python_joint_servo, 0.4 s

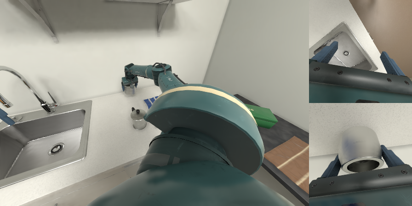R joints 80 61 -93 41 -92 53 -163, 561 -666 995, 37 -25 -90, 57 82 1, 94. L joints 113 5 -92 69 -68 98 -116, 481 -22 1233, 0 0 -100, 0 100 0, 110. Torso joints 495. Base. Head -65 39. Camera 65 -79 1434, 32 -71 -63, -91 -42 0
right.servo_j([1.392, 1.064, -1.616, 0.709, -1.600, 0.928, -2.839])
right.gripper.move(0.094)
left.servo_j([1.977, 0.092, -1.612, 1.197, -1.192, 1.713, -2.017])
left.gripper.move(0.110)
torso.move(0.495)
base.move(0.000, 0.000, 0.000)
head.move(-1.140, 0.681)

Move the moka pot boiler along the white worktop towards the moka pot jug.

right.servo_j([1.395, 1.066, -1.617, 0.715, -1.605, 0.929, -2.834])
right.gripper.move(0.085)
left.servo_j([1.976, 0.095, -1.612, 1.200, -1.192, 1.712, -2.017])
base.move(-0.008, -0.005, -0.026)
